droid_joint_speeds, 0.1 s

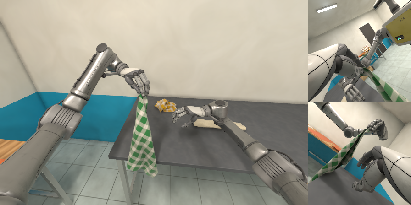R joints 55 31 -36 48 -50 82 90, 692 -72 967, -9 65 -76, -10 75 65, 50, tips 13 18 134, 25 84 135, 7 84 135, -11 84 132. L joints 70 35 -15 67 133 -107 -54, 627 110 1173, -32 -51 -80, 43 68 -60, 0, tips 19 -52 133, 26 -61 137, 6 -56 136, -12 -52 131. Torso joints 691. Base. Head 6 30. Camera 147 10 1414, 86 9 -50, 10 -99 0

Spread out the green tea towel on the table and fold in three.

[-0.03, 0.04, -0.02, 0.07, -0.06, -0.10, 0.06, 0.52, 0.000, 0.000, 0.000, 0.000, 0.000, 0.000, 0.000, 0.000, 0.000, 0.000, 0.000, 0.000, 0.14, -0.08, -0.01, -0.33, -0.10, -0.13, -0.14, 1.00, 0.000, 0.009, 0.009, 0.000, 0.000, 0.000, 0.000, 0.000, 0.000, 0.000, 0.000, 0.000, 0.000, 0.000, 0.000, 0.00, 0.00, 0.00]
